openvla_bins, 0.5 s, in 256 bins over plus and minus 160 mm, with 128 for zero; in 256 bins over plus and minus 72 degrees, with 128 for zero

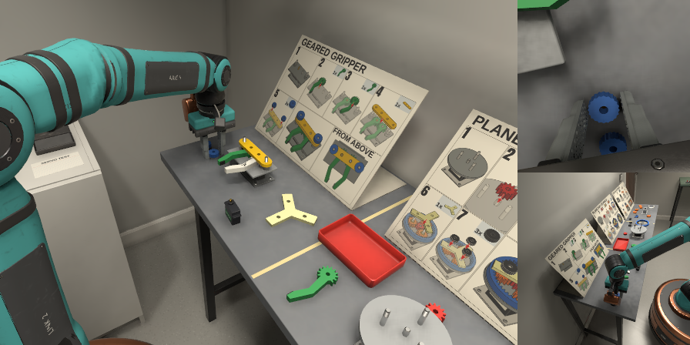R -122 -56 978, -3 79 61, -84 30 -44, 35. Camera 568, 3 -79 -61

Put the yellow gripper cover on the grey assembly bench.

130 108 112 128 128 128 97
